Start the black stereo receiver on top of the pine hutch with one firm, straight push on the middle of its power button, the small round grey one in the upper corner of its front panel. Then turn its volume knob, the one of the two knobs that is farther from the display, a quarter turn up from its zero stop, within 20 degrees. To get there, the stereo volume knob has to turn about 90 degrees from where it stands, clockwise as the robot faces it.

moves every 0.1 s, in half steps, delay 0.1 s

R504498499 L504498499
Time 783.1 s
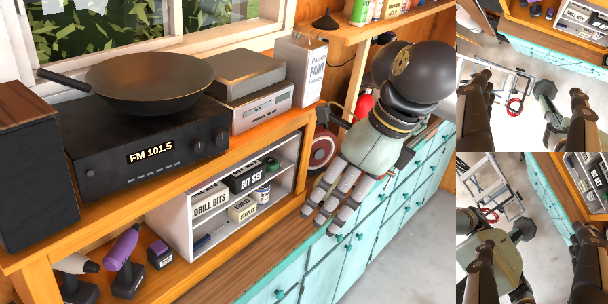C533 R625596442474596489472503596126t500425645i523574647m500574647r477574647e703578470 L547595370473595516552501585126t500576645i523426647m500426647r477426647e627575381

L494498501494506501500
L477498503485514501500
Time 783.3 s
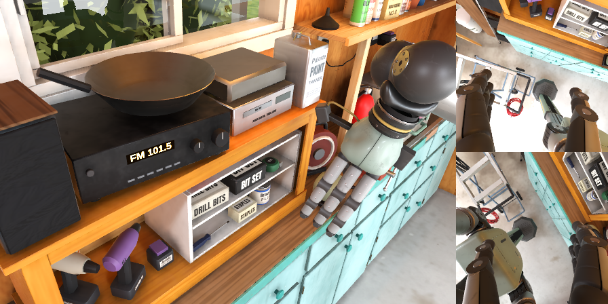C533 R625596442474596489472503596126t500425645i523574647m500574647r477574647e703578470 L547595370473595516552500585126t500576645i523426647m500426647r477426647e627575381

L460500506474524498500
L443502506466534499500
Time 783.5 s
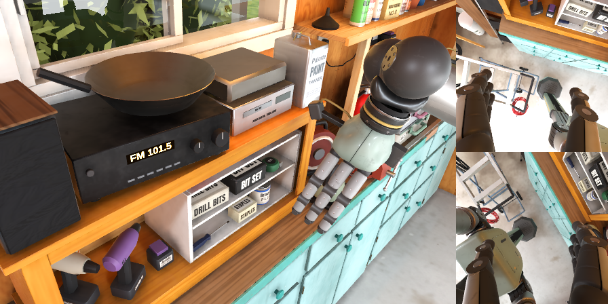C533 R625596442474596489472503596126t500425645i523574647m500574647r477574647e703578470 L545595371474596512557505582126t500576645i523426647m500426647r477426647e624576382

L432502510461538500500
L428502509459540499500e445522525
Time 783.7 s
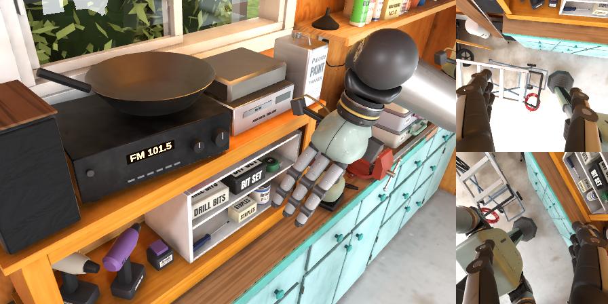C533 R625596442474596489472503596126t500425645i523574647m500574647r477574647e703578471 L536596371476597500569517570126t500576645i523426647m500426647r477426647e619577385

L430502509459540501500
L433502508461540502500
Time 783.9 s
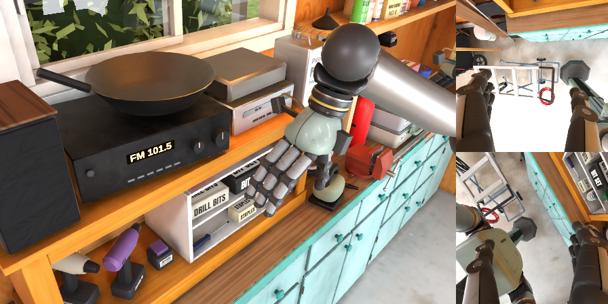C533 R625596443474596489472504596126t500425645i523574647m500574647r477574647e703578471 L528596372476596488579526555126t500576645i523426647m500426647r477426647e613580388

L433502508461540502500
L430502509461540502500
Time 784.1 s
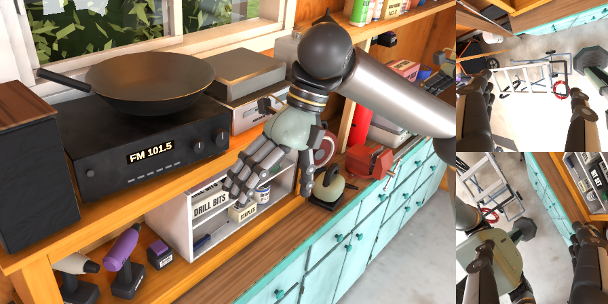C533 R625596442474596489472503596126t500425645i523574647m500574647r477574647e703578470 L520597373474594478586533538126t500576645i523426647m500426647r477426647e607582391

L430504511461540502500
L428506511461540502500
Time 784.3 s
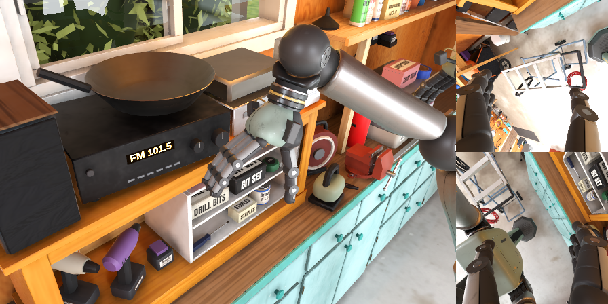C533 R625596442474596489472503596126t500425645i523574647m500574647r477574647e704578470 L513597374471591470590537524126t500576645i523426647m500426647r477426647e602585393

L428506511462540504500
L430506511464542506500
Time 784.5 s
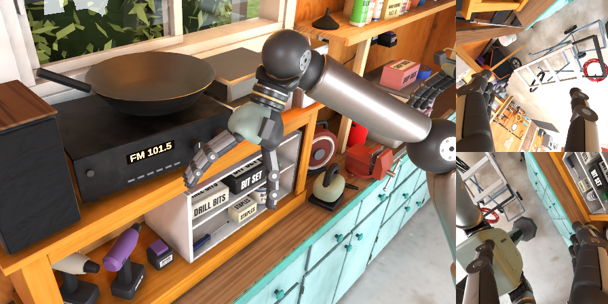C533 R625596442474596489472503596126t500425645i523574647m500574647r477574647e704578470 L503598375464584460592539499126t500576645i523426647m500426647r477426647e598588395

L432510512468546507500e500496492
L432512512469548510500e508486481
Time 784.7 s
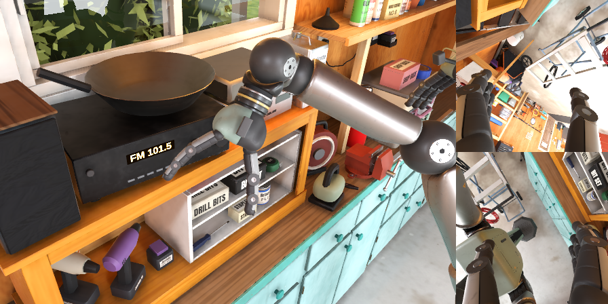C533 R625596442474596489472503596126t500425645i523574647m500574647r477574647e704578470 L494599376456578455590539479126t500576645i523426647m500426647r477426647e596589396

L433518516476548515500e521474470
L433526524484550519500e529468459
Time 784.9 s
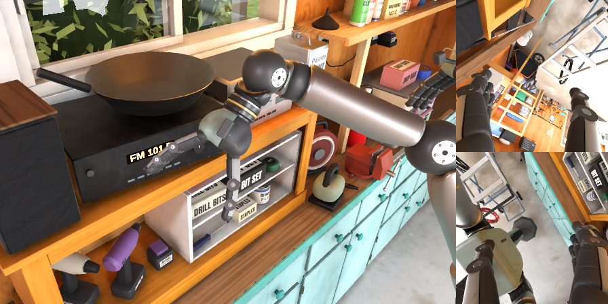C533 R625596442474596489471503596126t500425645i523574647m500574647r477574647e704578470 L485601378445571456583538459126t500576645i523426647m500426647r477426647e597588394

L434532531491552523500e528470457
L435534535497554524500e521478460
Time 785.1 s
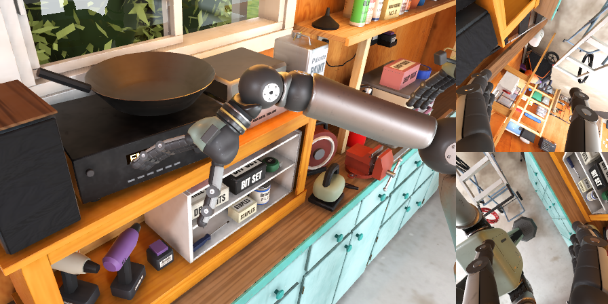C533 R625596442474596489471503596126t500425645i523574647m500574647r477574647e704578470 L479603380436566461575540446126t500576645i523426647m500426647r477426647e600584389

R502500500 L441536534501554525500e512484466
L446538531503552525500e500492471
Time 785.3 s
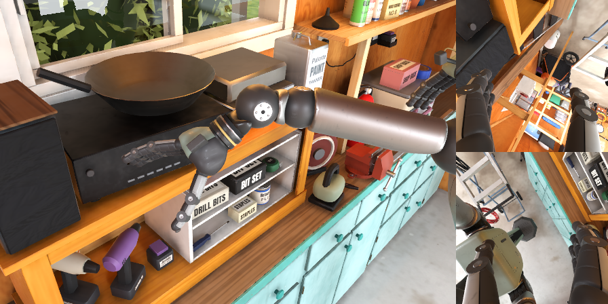C533 R625596442474596489472503596126t500425645i523574647m500574647r477574647e704578470 L469607385422558477554545429126t500576645i523426647m500426647r477426647e603582385

L450538530505552526500e487500477
L455538527506552528500e473508482
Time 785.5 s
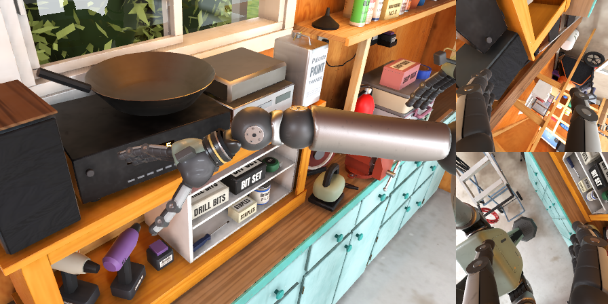C533 R625596442474596489472503596126t500425645i523574647m500574647r477574647e703578470 L463612389414550493535549420126t500576645i523426647m500426647r477426647e603581382

L458538524508550528500e456516486
L460538524508550528500e439526489
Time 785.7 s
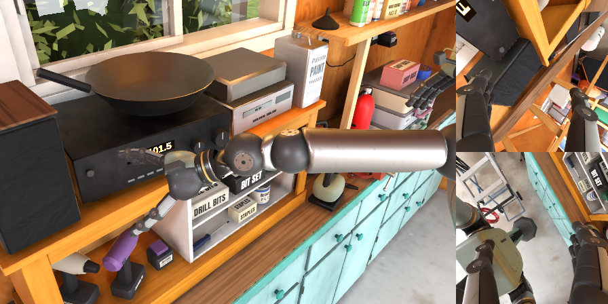C533 R625596442474596489472503596126t500425645i523574647m500574647r477574647e703578470 L458615391410544507519552417126t500576645i523426647m500426647r477426647e601582380

L460540524508550530500e420542491
L460540522510548531500e407556486
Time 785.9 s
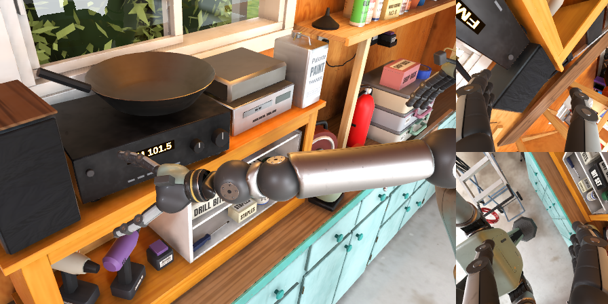C533 R625596442474596489472503596126t500425645i523574647m500574647r477574647e703578470 L452620396409531529492555417126t500576645i523426647m500426647r477426647e595584379

L464542523510548531500e399566466
L466542523509546535500
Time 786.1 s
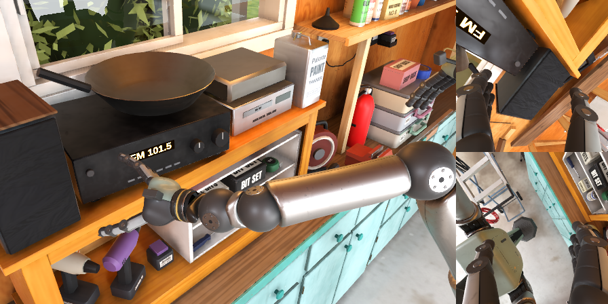C533 R625596442474596489472503596126t500425645i523574647m500574647r477574647e703578470 L447624399413520546472556422126t500576645i523426647m500426647r477426647e585590378

L474534517508538530500
L483524511507528524500
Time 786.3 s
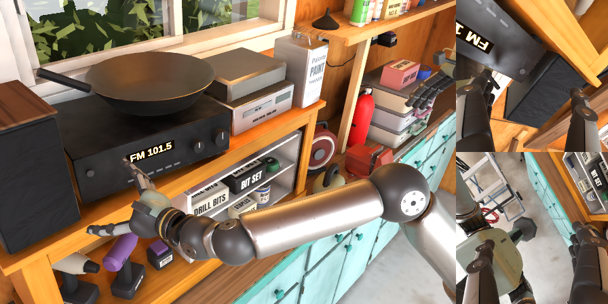C533 R625596442474596489472503596126t500425645i523574647m500574647r477574647e704578470 L443629402420508560453553429126t500576645i523426647m500426647r477426647e574597373

L496510507505518515500e455554482
L505502503
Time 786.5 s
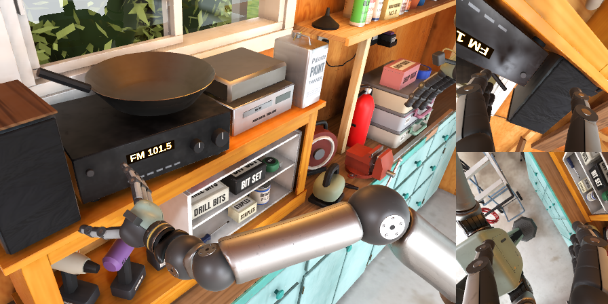C533 R624596442474596489472503596126t500425645i523574647m500574647r477574647e704578470 L441632403425501567443551435126t500576645i523426647m500426647r477426647e567605368

hold
hold
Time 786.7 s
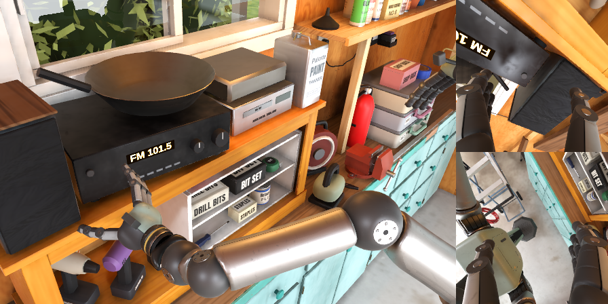C533 R625596442474596489471503596126t500425645i523574647m500574647r477574647e704578471 L441632404427500568441550437126t500576645i523426647m500426647r477426647e565608368

L504498499
hold
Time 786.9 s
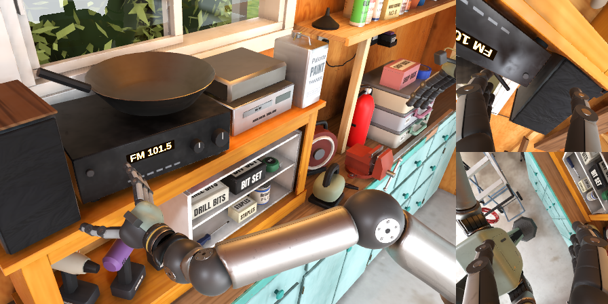C533 R626596443474596489472503596126t500425645i523574647m500574647r477574647e704578471 L442631404427500568441550437126t500576645i523426647m500426647r477426647e565608368

hold
L503498495
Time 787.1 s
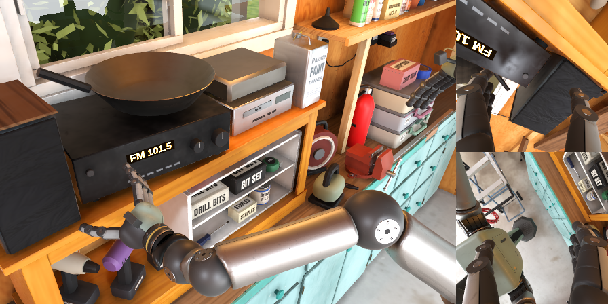C533 R625596442474596489472503596126t500425645i523574647m500574647r477574647e704578470 L441632404427500568441550437126t500576645i523426647m500426647r477426647e564608367

hold
hold
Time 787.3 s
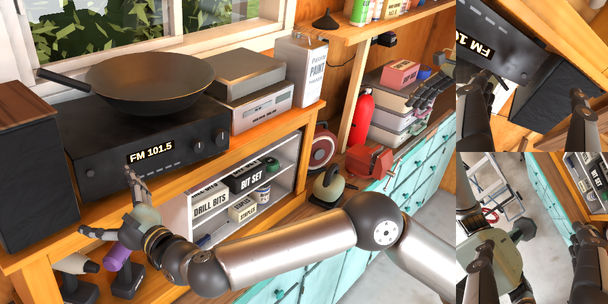C533 R625596442474596489472503596126t500425645i523574647m500574647r477574647e704578470 L441632403427500568441550437126t500576645i523426647m500426647r477426647e564608367

hold
hold
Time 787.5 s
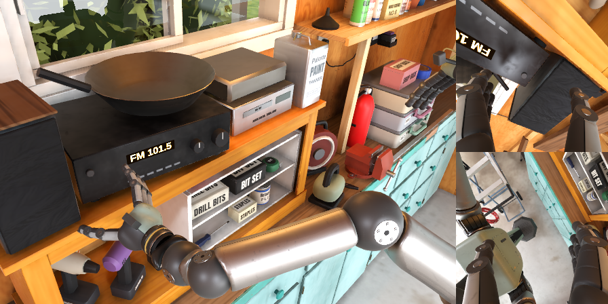C533 R625596442474596489472503596126t500425645i523574647m500574647r477574647e704578470 L441632403427500568441550437126t500576645i523426647m500426647r477426647e565608367

Lt500499501i500501500m500501500r500501500
Lt500485506i500508504m500508504r500508504
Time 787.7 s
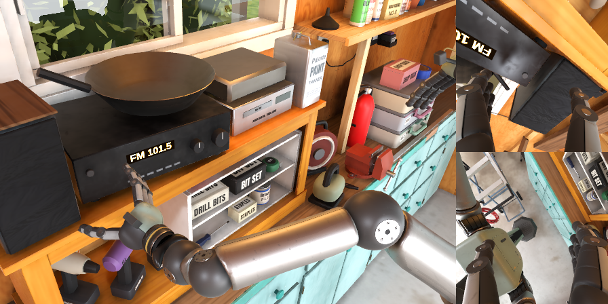C533 R625596442474596489472503596126t500425645i523574647m500574647r477574647e704578471 L442631404427500568441550437126t500576645i523426647m500426647r477426647e565608367

Lt500451511i500530510m500530510r500530510
L504498499t500419503i500555509m500555509r500555509
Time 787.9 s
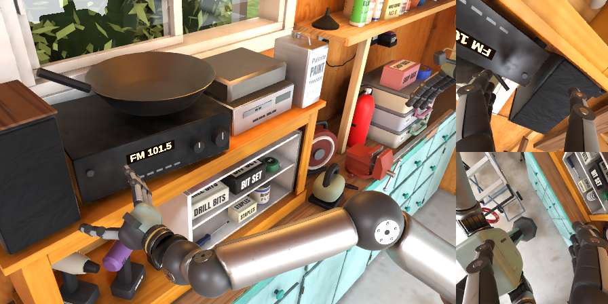C533 R625596442474596489472503596126t500425645i523574647m500574647r477574647e704578470 L441632403427500568441550437123t500570648i523429648m500429648r477429648e564608367

Lt500399481i500554506m500554506r500554506
Li500537501m500537501r500537501
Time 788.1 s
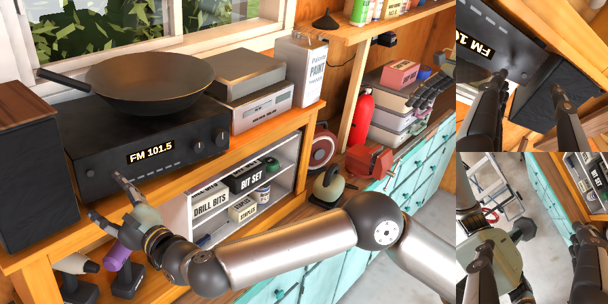C533 R625596442474596489472503596126t500425645i523574647m500574647r477574647e704578470 L441632403427500568441550437049t500527656i523461657m500461657r477461657e564608367

Lt500452478i500517499m500517499r500517499
Lt500482489m500509499
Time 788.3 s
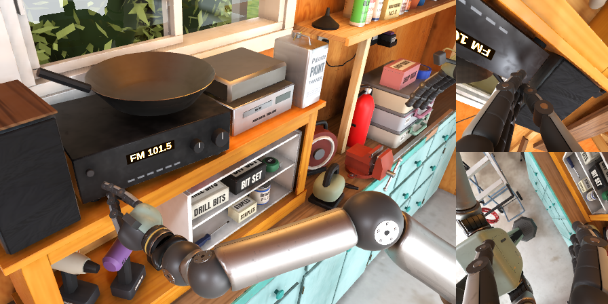C533 R625596442474596489472503596126t500425645i523574647m500574647r477574647e704578471 L441632403427500568441550437000t500484646i523483657m500473658r477483657e564608367

Lt500491493i500506496m500518495r500506496
Lt500500497i500508483m500522482r500508483
